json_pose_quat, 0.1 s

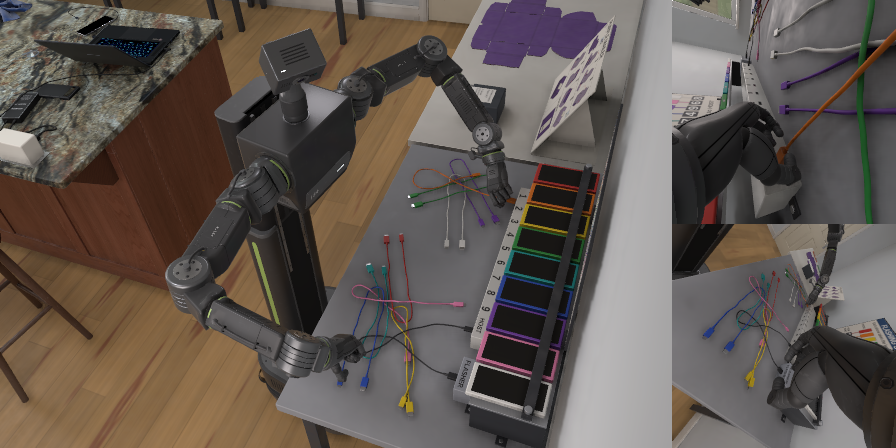R 479 -420 196, 34 7 -94, -21 98 0, 15, tips 14 20 90, 14 59 92, 5 36 63, -8 34 55, -18 33 50. L 477 351 19, 55 11 -83, -20 98 0, 16, tips 14 -20 91, 14 -59 91, 6 -37 62, -8 -34 55, -18 -33 49. Base. Camera 984 -962 1370, -47 52 -71, 81 57 -11
{"right": {"position": [0.479, -0.420, 0.196], "rotation": [0.174, -0.103, 0.979, 0.018], "gripper": 0.015, "thumb": [0.014, 0.020, 0.090], "index": [0.014, 0.059, 0.092], "middle": [0.005, 0.036, 0.063], "ring": [-0.008, 0.034, 0.055], "little": [-0.018, 0.033, 0.050]}, "left": {"position": [0.477, 0.351, 0.019], "rotation": [0.290, -0.099, 0.951, 0.030], "gripper": 0.016, "thumb": [0.014, -0.020, 0.091], "index": [0.014, -0.059, 0.091], "middle": [0.006, -0.037, 0.062], "ring": [-0.008, -0.034, 0.055], "little": [-0.018, -0.033, 0.049]}, "base": [0.000, 0.000, 0.000]}

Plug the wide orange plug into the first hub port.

{"right": {"middle": [0.005, 0.036, 0.062], "ring": [-0.008, 0.034, 0.056], "little": [-0.017, 0.033, 0.050]}, "left": {"position": [0.476, 0.352, 0.018], "gripper": 0.009, "thumb": [0.014, -0.024, 0.091], "index": [0.014, -0.055, 0.092], "middle": [0.006, -0.037, 0.061]}}
